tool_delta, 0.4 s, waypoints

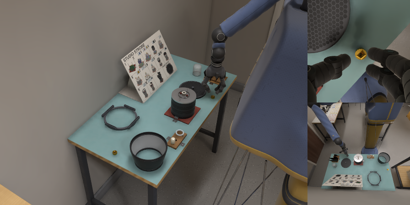R 361 1245 1585, 0 100 0, 100 0 4, 25, tips 0 -24 177, 15 23 178, -15 24 178. Base. Camera 2070, 0 65 76, 100 0 0

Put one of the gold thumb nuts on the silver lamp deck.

R498501541501501500508t500495500i500504500m500504500 B500500500
